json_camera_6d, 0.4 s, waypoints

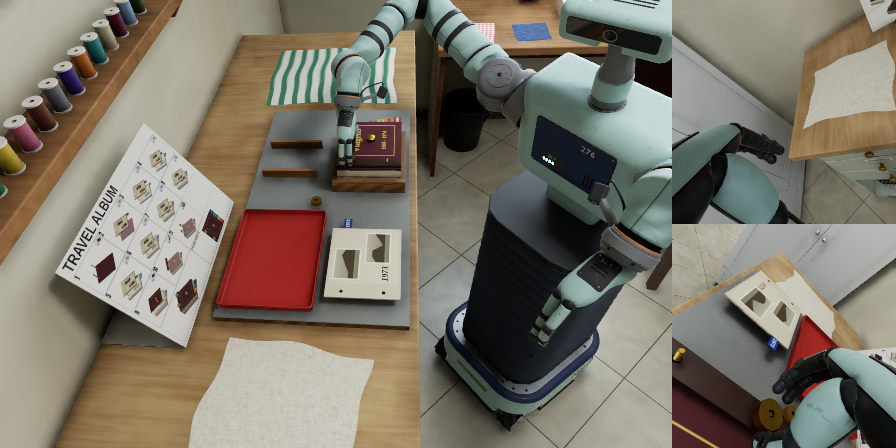R 34 -170 1185, 9 65 75, -27 74 -61, 37, tips 13 15 104, 20 64 105, 6 64 105. L 309 124 651, 8 66 75, 82 -47 32, 81, tips 13 10 103, 18 -89 104, 3 -90 105. Base. Camera 1798, -8 -66 -75
{"right": {"position": [0.034, -0.170, 1.185], "rotation": [0.959, 0.150, -0.239, -0.269, 0.741, -0.615], "gripper": 0.037, "thumb": [0.013, 0.015, 0.104], "index": [0.020, 0.064, 0.105], "middle": [0.006, 0.064, 0.105]}, "left": {"position": [0.309, 0.124, 0.651], "rotation": [-0.562, -0.592, 0.578, 0.823, -0.469, 0.320], "gripper": 0.081, "thumb": [0.013, 0.010, 0.103], "index": [0.018, -0.089, 0.104], "middle": [0.003, -0.090, 0.105]}, "base": [0.000, 0.000, 0.000]}

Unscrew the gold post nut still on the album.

{"right": {"position": [0.036, -0.165, 1.191], "rotation": [0.960, 0.151, -0.238, -0.269, 0.741, -0.615], "gripper": 0.037, "thumb": [0.013, 0.014, 0.105], "index": [0.020, 0.064, 0.105], "middle": [0.006, 0.064, 0.105]}, "left": {"position": [0.309, 0.123, 0.651], "rotation": [-0.562, -0.592, 0.578, 0.824, -0.468, 0.321], "gripper": 0.081, "thumb": [0.013, 0.010, 0.103], "index": [0.018, -0.089, 0.104], "middle": [0.003, -0.090, 0.105]}, "base": [0.000, 0.000, 0.000]}
